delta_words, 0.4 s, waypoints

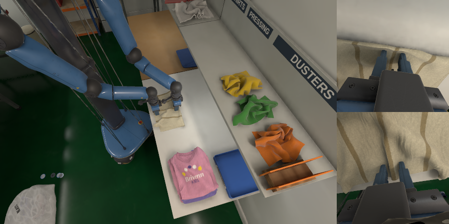R -114 987 593, 5 100 1, 24 0 -97, 27. L 23 987 629, 0 100 0, 25 0 -97, 28. Base. Camera 1002, -3 86 51, 100 3 0

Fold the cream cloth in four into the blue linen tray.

R left 1 down 3 near 1 tipaway 0 close 5 L down 2 tipaway 0 close 6 B501500499
